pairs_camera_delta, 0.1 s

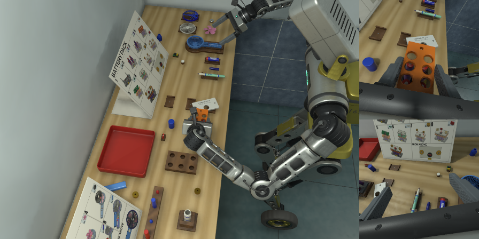R 177 -388 1466, -80 47 38, -21 -81 55, 110. L 81 1 1335, 14 -34 93, 99 13 -10, 59. Base. Camera 1224, -1 -56 -83

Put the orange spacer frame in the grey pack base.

R: position x=+0 y=+0 z=+0 | L: position x=+0 y=+5 z=+7 rotation rx=+0.0 ry=+0.2 rz=+0.0 grip=-9 | base forward=+0 left=+0 turn_left=+0.0
